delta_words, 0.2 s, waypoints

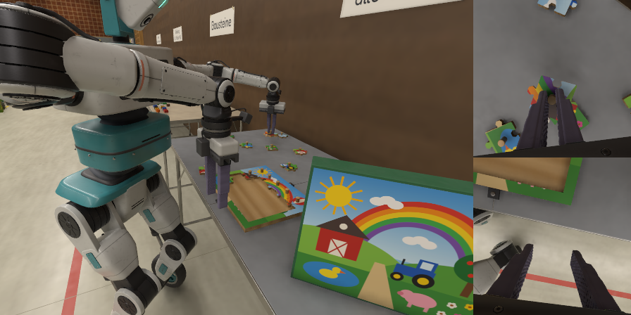R -38 330 505, 0 100 0, 49 0 -87, 58. L 207 374 1244, 7 98 20, 94 0 -34, 12. Base. Camera 458, 2 40 92, 100 -4 0

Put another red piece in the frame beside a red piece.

R right 0 tipaway 0 L left 11 down 1 near 58 cw 14 close 12 B500500500
